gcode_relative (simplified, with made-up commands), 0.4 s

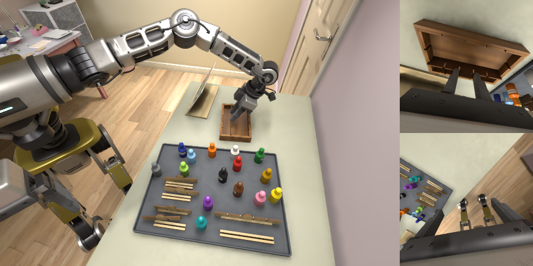R 403 16 267, 0 0 -100, 0 -100 0, 110. L 273 602 54, -31 -31 -90, 70 -72 1, 34. Base. Camera 623 184 560, -54 38 -75, 62 79 -4

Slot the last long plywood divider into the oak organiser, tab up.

T2 G91 G1 X15.9 Y-12.6 Z56.2 A1.7 B-0.2 C4.8 S33.8
